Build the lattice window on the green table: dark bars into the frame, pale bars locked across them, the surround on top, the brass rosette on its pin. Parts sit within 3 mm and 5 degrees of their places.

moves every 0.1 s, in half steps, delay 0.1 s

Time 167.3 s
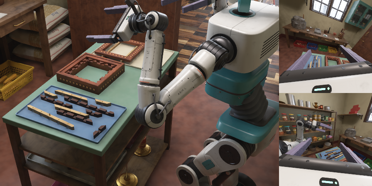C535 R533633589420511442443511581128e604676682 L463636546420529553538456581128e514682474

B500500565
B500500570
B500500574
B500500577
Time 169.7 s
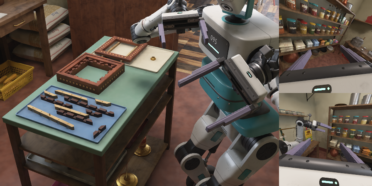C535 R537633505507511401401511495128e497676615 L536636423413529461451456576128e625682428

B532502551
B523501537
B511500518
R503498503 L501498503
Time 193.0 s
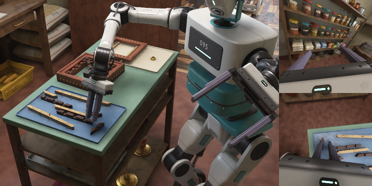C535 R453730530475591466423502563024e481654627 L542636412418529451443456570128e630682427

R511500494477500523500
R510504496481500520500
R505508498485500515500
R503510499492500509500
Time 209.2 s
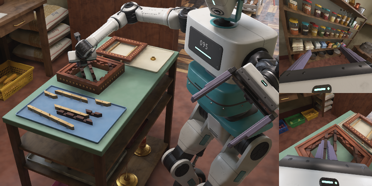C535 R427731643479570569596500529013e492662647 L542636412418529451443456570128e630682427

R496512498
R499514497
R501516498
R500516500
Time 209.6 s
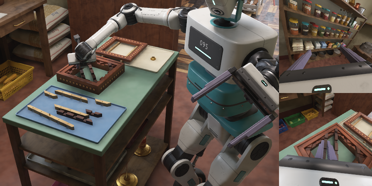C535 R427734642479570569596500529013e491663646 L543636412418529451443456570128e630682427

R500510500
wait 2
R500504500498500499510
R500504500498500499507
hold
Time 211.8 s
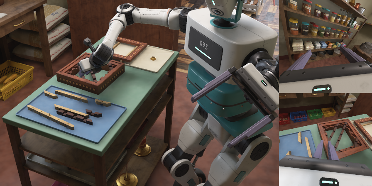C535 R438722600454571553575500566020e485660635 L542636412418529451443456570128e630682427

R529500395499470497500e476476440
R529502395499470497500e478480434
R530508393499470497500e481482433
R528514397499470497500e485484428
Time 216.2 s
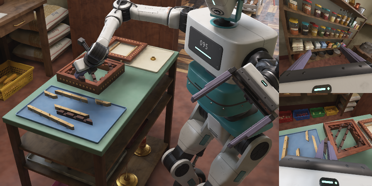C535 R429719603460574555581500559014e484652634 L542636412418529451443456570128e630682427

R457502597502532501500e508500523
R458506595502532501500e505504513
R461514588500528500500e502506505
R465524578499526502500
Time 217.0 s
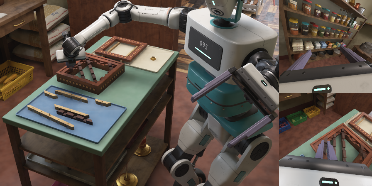C535 R416727633481573565596500528014e484656635 L542636412418529451443456570128e630682427

R500502500
hold
hold
R502506501
R504512502497500501500
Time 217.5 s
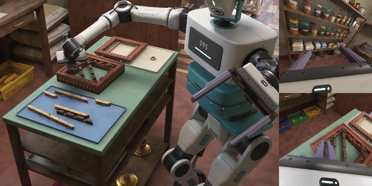C535 R416728633481573565596500528014e484656635 L543636412418529451443456570128e630682427

R504516502
R500516500
R496512498
R494510498
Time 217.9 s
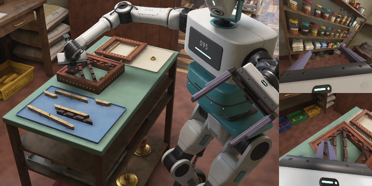C535 R417731633480574564596501528014e485657635 L542636412418529451443456570128e630682427

R496512498
R498514499
R500516500
R501520498500500500500
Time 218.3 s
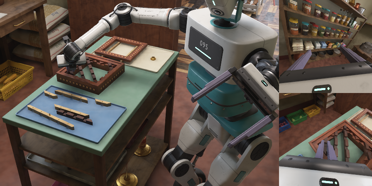C535 R416734633480574564596500528014e484659634 L543636412418529451443456570128e630682427

R500512500
hold
hold
R500502500
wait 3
R500500500
hold
hold
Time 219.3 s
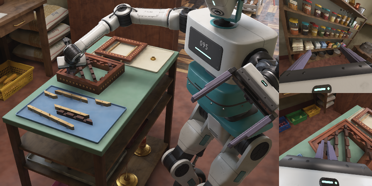C535 R416734633481574565596500528014e484659634 L543636412418529451443456570128e630682427

hold
R500500500500500500510
R500500500500500500505
hold
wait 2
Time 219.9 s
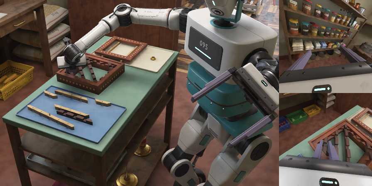C535 R416734633481574565596500528024e484659634 L542636412418529451443456570128e630682427

hold
hold
R500494500
R500486500
R500472500
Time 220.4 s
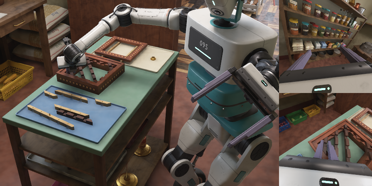C535 R416733633481574565596500528019e484659634 L542636412418529451443456570128e630682427

R500460500
R504458484500496500500
R512464462500490500500
R520474437501484498500
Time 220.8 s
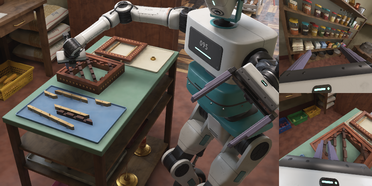C535 R417725630479574564595501531019e485655636 L542636412418529451443456570128e630682427

R528484418501478498500
R531492407500474500500
R532496405500474500500
R532498403500474500500e487492469
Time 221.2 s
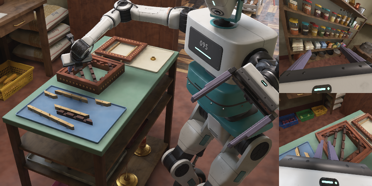C535 R423722612468574560588501547019e483654633 L543636412418529451443456570128e630682427

R532500403500474500500
R532500405500474500500
R532502405501476498500
R532502403501476498500
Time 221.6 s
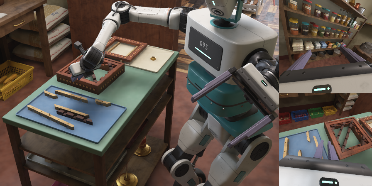C535 R430722590456573552577501564019e480654623 L543636412418529451443456570128e630681427

R532502403500474500500
R532500405500474500500
R532500403500474500500
R532506403500474500500e495500439
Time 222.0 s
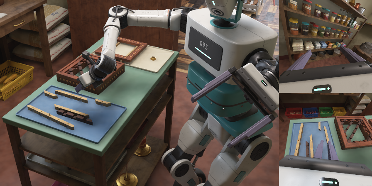C535 R437722569447573543563500577019e478655611 L543636412418529451443456570128e630681427

R532512403498474499500e498500438
R529520410498476499500
R526532422500478500500
R518538447500484500500
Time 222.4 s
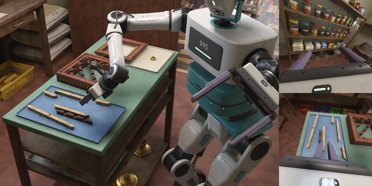C535 R444725548440573532547500588019e478657597 L543636412418529451443456570128e630681427

R509534473
R504524491
hold
R500502500500498500500
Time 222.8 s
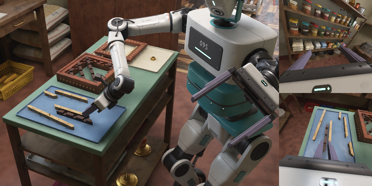C535 R446732543438573529543500590019e479660594 L542636412418529451443456570128e630681427

hold
R498500499500500500506
R500506500
R500518500500498500500
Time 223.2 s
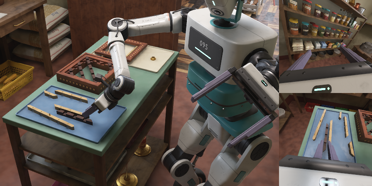C535 R446732543438573529543500590020e479660594 L542636412418529451443456570128e630682427

R499528502
R499534502
R500532500
R499524497500502500500
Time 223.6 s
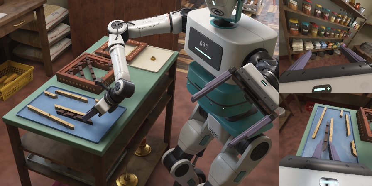C535 R446738543438573529542500591025e479664594 L542636412418529451443456570128e630682427

R499512493498504499500
R494504489498508499500
R491500485500512500500
R492500483500514500500
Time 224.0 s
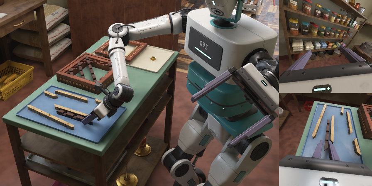C535 R445741541440573531546500589025e480666590 L543636412418529451443456570128e630682427

R493500486500512500500
R496500490500510500500
R493500497
R487500510
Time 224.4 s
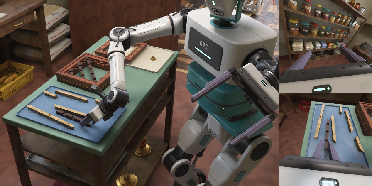C535 R444741538443573537554500584025e482667585 L542636412418529451443456570128e630682427

R476500520
R468498525
R469500522
R475500518
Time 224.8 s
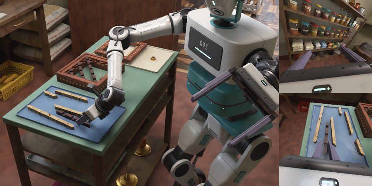C535 R438740543443573536554500584025e480666589 L542636412418529451443456570128e630682427

R486500512
hold
R500500500
hold
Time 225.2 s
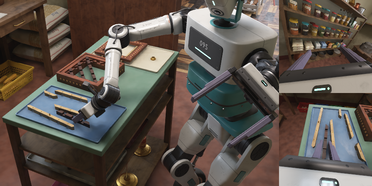C535 R435741545442573536554500584025e480666591 L542636412418529451443456570128e630682427

R500500500500502500476
R500500500
R501500498500500500500
hold
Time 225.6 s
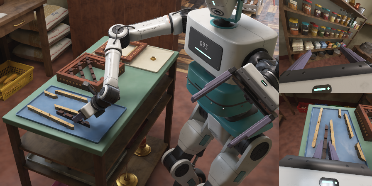C535 R435741545443573537554500584014e480666590 L542636412418529451443456570128e630682427

R500500500
R500494500
R500482500
R500468500
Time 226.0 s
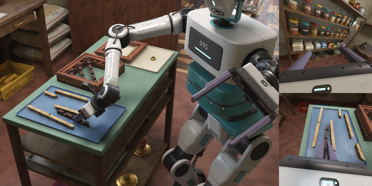C535 R436739545443573537554500584013e480665591 L542636412418529451443456570128e630682427

R499456502
R501446507500502500500
R503440519500504500500e493460521
R507442544502510501500
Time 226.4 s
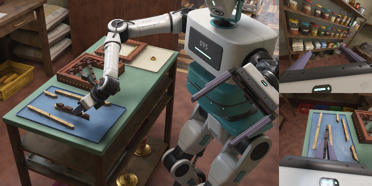C535 R436727546443573537555501584013e479658594 L542636412418529451443456570128e630682427

R514450573500516500500
R519464593500522500500e496462566 Le500500500
R520480602501524498500e501452565
R521490604503524499500e504466567
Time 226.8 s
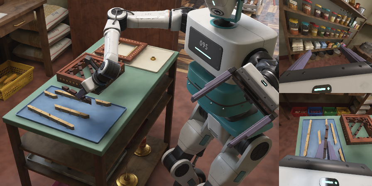C535 R440719565449573544566501575013e478650608 L542636412418529451443456570128e630682427

R522498607503524499500e508484573
R522500607501524498500e512494575
R521500604500526500500e516500576
R521500604502526501500e520502576
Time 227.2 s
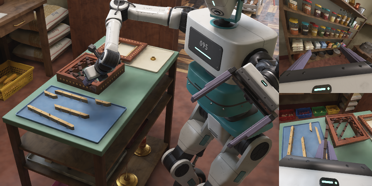C535 R444719589458574553579501562013e481648625 L542636412418529451443456570128e630682427

R521502604503524499500e524502571
R521500604501522498500e532500579
R522500603500524500500
R524504603500524500500
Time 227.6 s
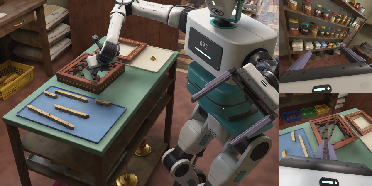C535 R449719612468574560588500547013e488648642 L543636412418529451443456570128e630682427

R522508603502524501500
R520516596502522501500
R518526586501518498500
R513532562501512498500
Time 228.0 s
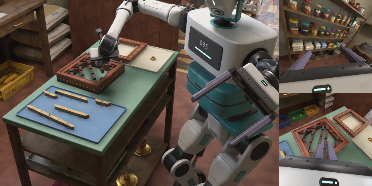C535 R454723633479574564595500532013e497651655 L542636412418529451443456570128e630682427

R506532531502508501500
R502522510
R501508503
hold
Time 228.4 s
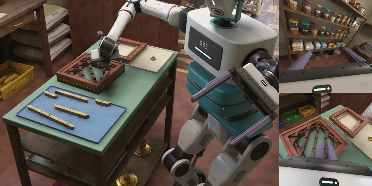C535 R455727637481573566596500528013e499652657 L542636412418529451443456570128e630682427

hold
R498500499
R496506500498500499500
R494510500
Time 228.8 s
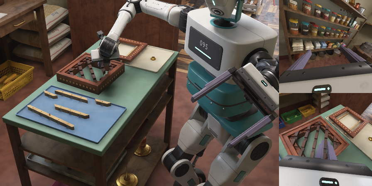C535 R455728637481573565596500528013e499653657 L543636412418529451443456570128e630682427

R496514500
R500514500
R504512502499500502500
R504510500
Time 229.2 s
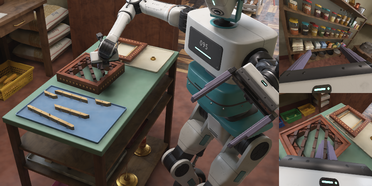C535 R454731638481574565596500528013e498653657 L542636412418529451443456570128e630682427

R504512500
R502514501
R499516502
R498516499
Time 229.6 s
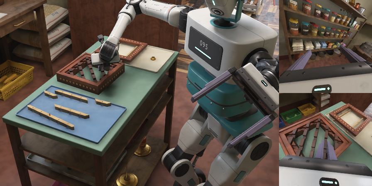C535 R455734638481574565596501528013e498654656 L542636412418529451443456570128e630682427

R498510499
hold
hold
R500500500500500500500
hold
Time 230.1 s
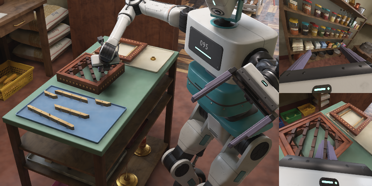C535 R455735638481573565596500528013e497654656 L543636412418529451443456570128e630682427

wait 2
R500502500500500500510
R500502500500500500507
hold
R499500502
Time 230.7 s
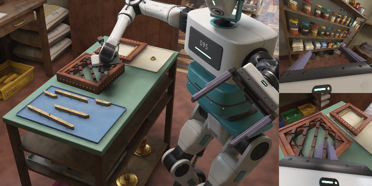C535 R455735638481573565596500528023e497654656 L543636412418529451443456570128e630682427

hold
R500492500
R501482498
R501468498
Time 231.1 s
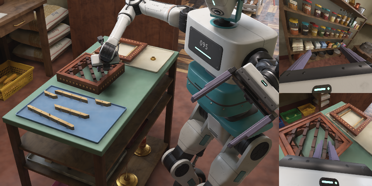C535 R455733638481573565596500528020e498654656 L542636412418529451443456570128e630682427

R498456499
R482458486500494500500
R463466469500486500500
R442476452500480500500
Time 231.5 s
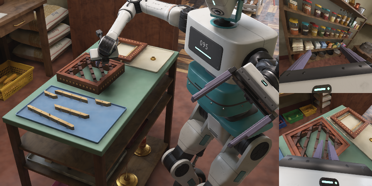C535 R451724634477574564594500533020e498652656 L543636412418529451443456570128e630682427

R427484441500474500500
R420492433500470500500e466488453
R420496433500468500500e465488448
R420498432500468500500
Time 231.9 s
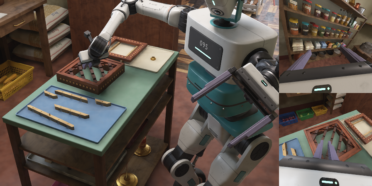C535 R434722620465574558585500552020e490650646 L542636412418529451443456570128e630682427

R420500432499470502500
R420502432499470502500
R420504432499468502500
R420506432499468502500
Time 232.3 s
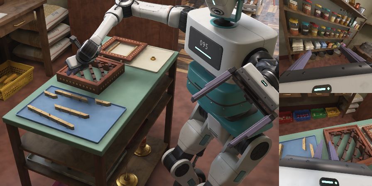C535 R416722605452573548571500570020e484650635 L542636412418529451443456570128e630682427

R422512432499468502500e483502454
R429524437499472502500
R440534446499476502500
R460538466500484500500
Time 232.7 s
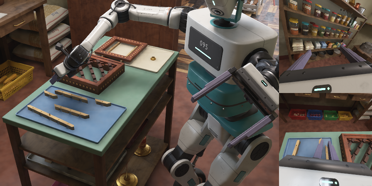C535 R400727592443573538555500584020e480653624 L542636412418530451443456570128e630682427

R480534485500492500500
R495522496
hold
hold
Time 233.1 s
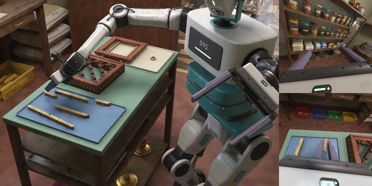C535 R398732590442573536552500585020e480655621 L542636412418529451443456570128e630682427

hold
R499506502499498502504
R499512502
R501524503
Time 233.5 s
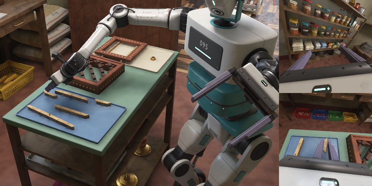C535 R398733590441573535551500586024e480656622 L543636412418529451443456570128e630682427

R500532500
R500530500
R500520500
R500510500
